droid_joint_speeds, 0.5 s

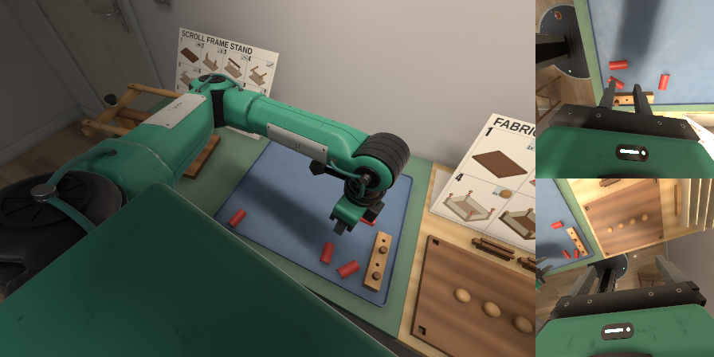R joints 117 65 -93 118 -70 103 -125, 462 -321 387, 0 0 -100, 0 -100 0, 110. L joints 72 28 -82 124 -103 98 0, 415 55 155, -1 1 -100, 100 -7 -1, 32. Torso joints 666. Base. Head 37 53. Camera 115 43 649, 48 36 -80, 60 -80 0

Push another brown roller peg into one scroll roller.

[0.00, 0.00, 0.00, 0.00, 0.00, 0.00, 0.00, 0.00, -0.09, -0.54, -0.16, -0.36, -0.18, -0.04, 0.22, 0.71, 0.000, 0.000, 0.000, 0.000, 0.00, 0.00]
